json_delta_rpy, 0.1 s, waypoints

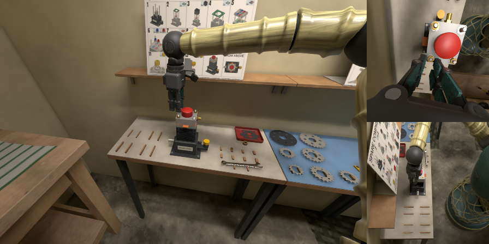R 674 43 221, 0 1 -100, -95 32 0, 19. Camera 139 1 509, 82 2 -57, 2 -100 0

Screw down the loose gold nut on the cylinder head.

{"arm": {"position": {"x": -9.6, "y": 1.9, "z": -0.5}, "rotation": {"roll": -0.1, "pitch": -0.3, "yaw": 25.3}}}
